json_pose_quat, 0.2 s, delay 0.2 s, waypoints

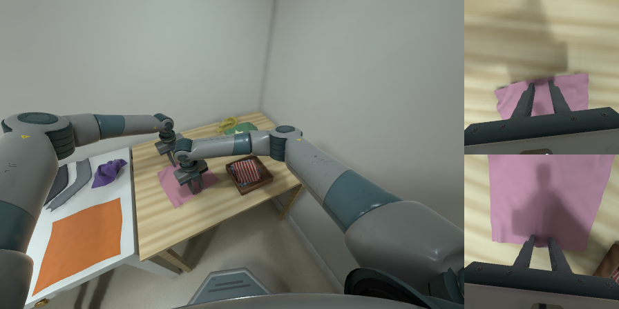R 533 113 13, 0 0 -100, 53 -85 0, 34. L 709 223 13, 0 0 -100, 53 -85 0, 35. Base. Camera 135 -8 660, 68 -8 -73, -11 -99 0
{"right": {"position": [0.533, 0.113, 0.013], "rotation": [0.000, -0.961, -0.275, 0.000], "gripper": 0.034}, "left": {"position": [0.709, 0.223, 0.013], "rotation": [0.001, 0.961, 0.276, -0.001], "gripper": 0.035}, "base": [0.000, 0.000, 0.000]}

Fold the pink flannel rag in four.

{"right": {"position": [0.533, 0.113, 0.010], "rotation": [0.000, -0.963, -0.271, 0.000], "gripper": 0.022}, "left": {"position": [0.709, 0.223, 0.011], "rotation": [0.002, 0.961, 0.278, 0.000], "gripper": 0.023}}
